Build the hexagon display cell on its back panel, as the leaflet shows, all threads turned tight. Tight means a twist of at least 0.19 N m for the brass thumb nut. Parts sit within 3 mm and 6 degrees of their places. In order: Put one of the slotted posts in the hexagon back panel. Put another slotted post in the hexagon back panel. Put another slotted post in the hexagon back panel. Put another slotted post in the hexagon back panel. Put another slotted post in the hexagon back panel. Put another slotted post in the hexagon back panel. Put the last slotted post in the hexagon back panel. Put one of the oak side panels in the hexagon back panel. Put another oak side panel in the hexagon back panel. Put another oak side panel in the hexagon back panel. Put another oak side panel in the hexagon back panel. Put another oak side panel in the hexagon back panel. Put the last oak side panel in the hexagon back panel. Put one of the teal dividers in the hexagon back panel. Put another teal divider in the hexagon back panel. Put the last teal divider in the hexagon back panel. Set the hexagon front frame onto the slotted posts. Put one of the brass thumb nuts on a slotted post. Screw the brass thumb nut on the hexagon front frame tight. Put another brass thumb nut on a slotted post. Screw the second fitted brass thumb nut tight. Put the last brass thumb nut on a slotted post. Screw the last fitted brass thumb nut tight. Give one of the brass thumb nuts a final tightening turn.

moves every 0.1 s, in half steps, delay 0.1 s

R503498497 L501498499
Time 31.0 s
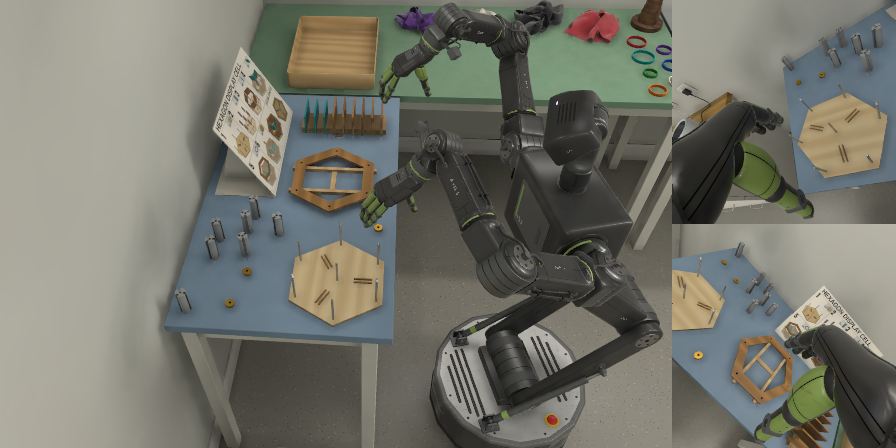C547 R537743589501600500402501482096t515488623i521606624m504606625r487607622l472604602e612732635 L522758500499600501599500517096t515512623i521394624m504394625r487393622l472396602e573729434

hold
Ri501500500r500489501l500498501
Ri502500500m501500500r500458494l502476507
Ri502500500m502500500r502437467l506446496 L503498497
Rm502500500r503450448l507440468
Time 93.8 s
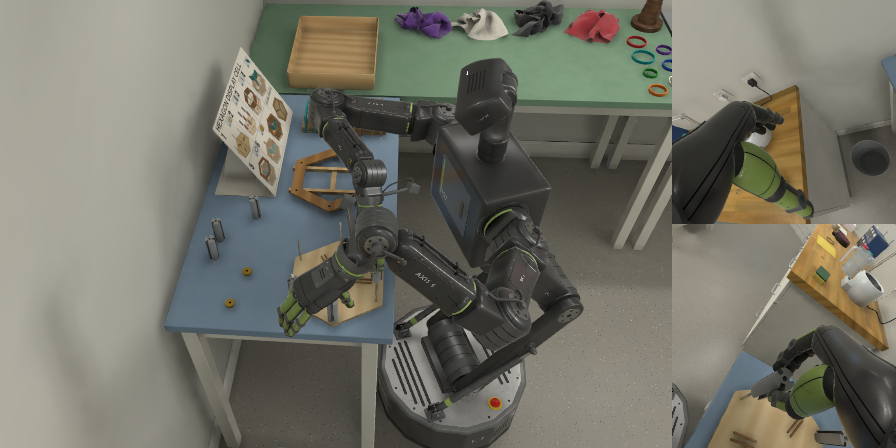C547 R515792488506600499491499400020t515528625i524563626m506563626r490543556l478542551e484747584 L484725410500600501596500527096t515512623i521394624m504394625r487393622l472396602e564726405

R501508501
R503506503
hold
hold
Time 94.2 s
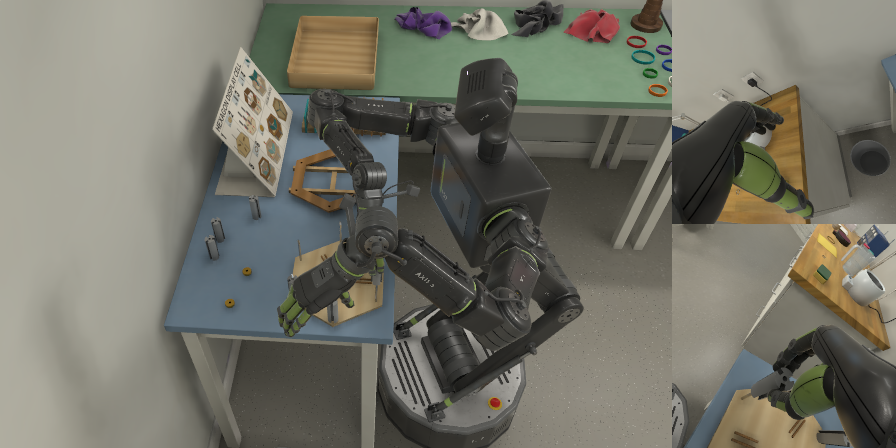C547 R515794488506600499491499400020t515528625i524563626m506563626r490543556l478542551e484748584 L484725410500600500596500527096t515512623i521394624m504394625r487393622l472396602e564726405

hold
R501510501
R501524501
R501542504501502501500
R501556504t501513497i499493498e497526497
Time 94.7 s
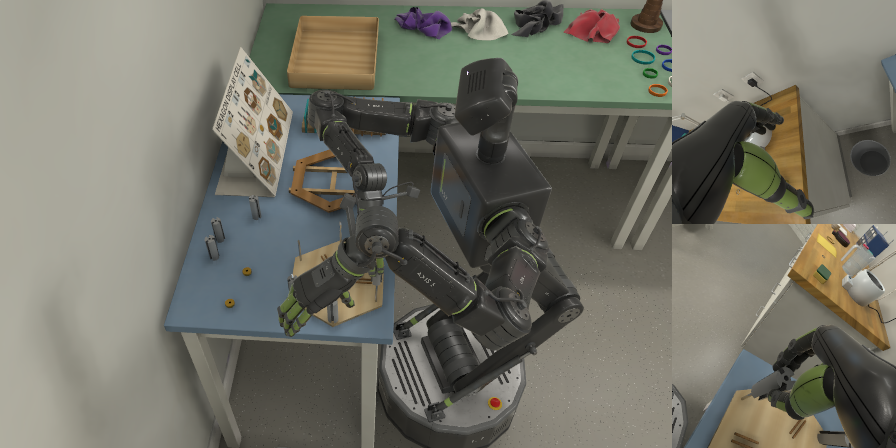C547 R515795488506600498491499400020t515528625i524562626m506563625r490543556l478542551e484749584 L485725410500600500596500527096t515512623i521394624m504394625r487393622l472396602e564726405

R501558501t500510497i499494498m499496499e497532497
R501556501e497534500
R503550503
R501542504
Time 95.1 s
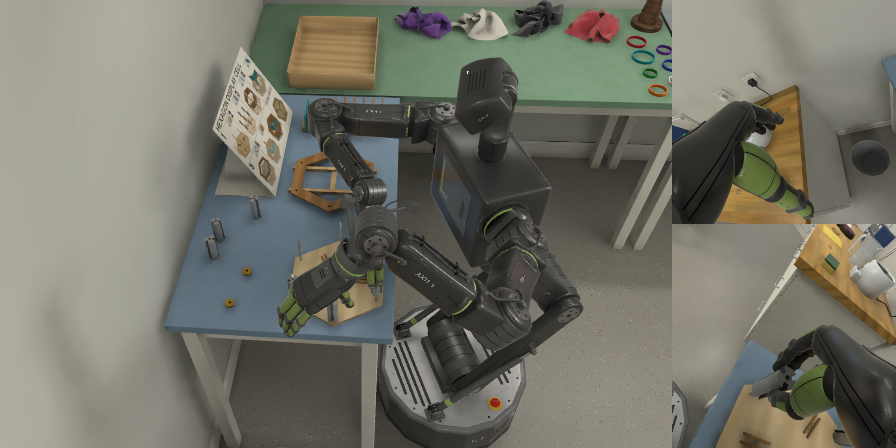C547 R515808488506600499490499400020t515528625i524562625m506563626r490543556l478542551e484756584 L484725410500600501596500527096t515512623i521394624m504394625r487393622l472396602e564726405

R500528503t501512497i499493497
R500520503t501510498i499493498
Rt501511498
Rt501510498
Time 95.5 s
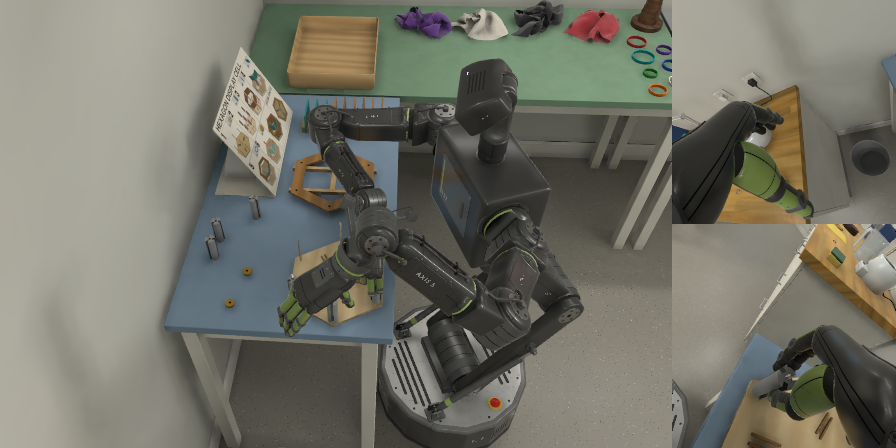C547 R516815488505600499490499400020t515528624i524563625m506563626r490543556l478542551e484761583 L484725410500600501596500527096t515512623i521394624m504394625r487393622l472396602e564726405

hold
hold
R500500503
R500504503
R500506503
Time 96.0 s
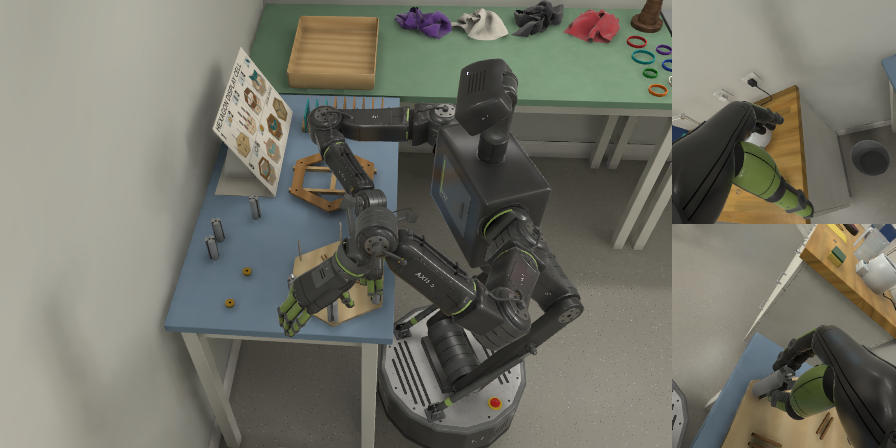C547 R515816488505600499490499400020t515528625i524563625m506563626r490543556l478542551e484762583 L484725410500600500596500527096t515512623i521394624m504394625r487393622l472396602e564726405

R500504503
R500502503t500512497
Rt500513496i499492497m500495498
Rt500514496i499491497
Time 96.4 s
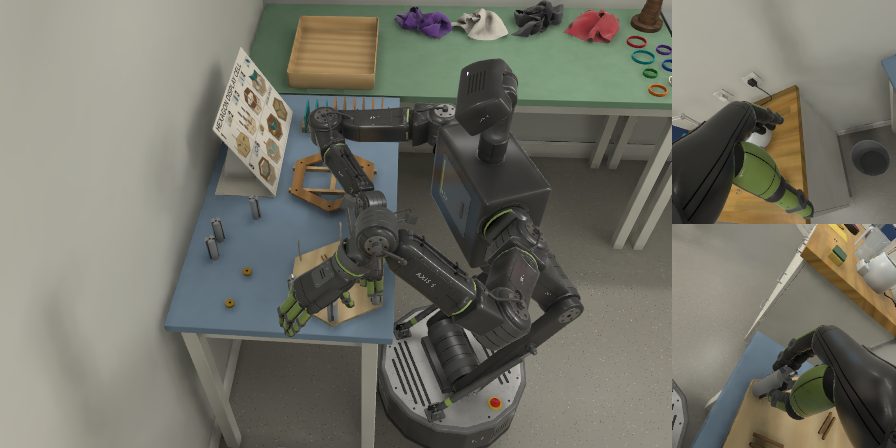C547 R515817488505600499490499400020t515528625i524563625m506563626r490543556l478542551e484762583 L484725410500600501596500527096t515512623i521394624m504394625r487393622l472396602e564726405

hold
hold
Rt500507498i499496499m500497499
Rt501500500i499500500m500499500
Rt500498500i500502500m500502500
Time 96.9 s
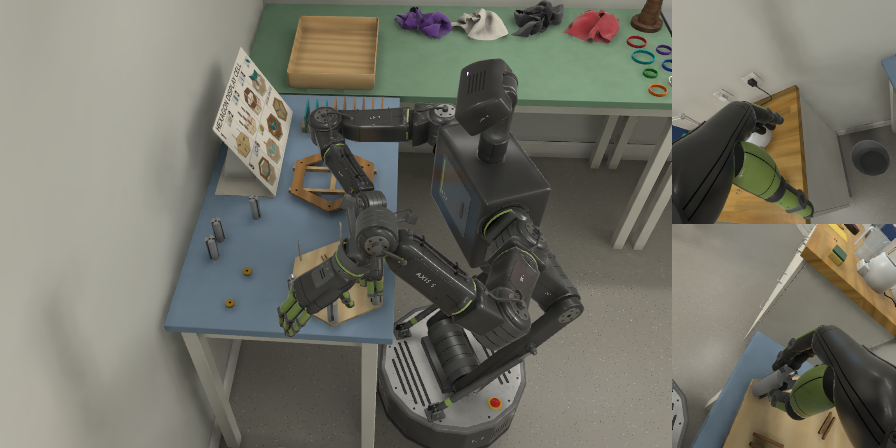C547 R515817488505600499490499400020t515528624i525563625m506563626r490543556l478542551e484762583 L484725410500600501596500527096t515512623i521394624m504394625r487393622l472396602e564726405

Rt500496500i500504500m500504500
Rt499490500i500511500m500512500r500499502l500499501
Rt500485500i500516500m500516500r500500504l501497503
Rt500490500i499512500m500512500r500499504l500498505
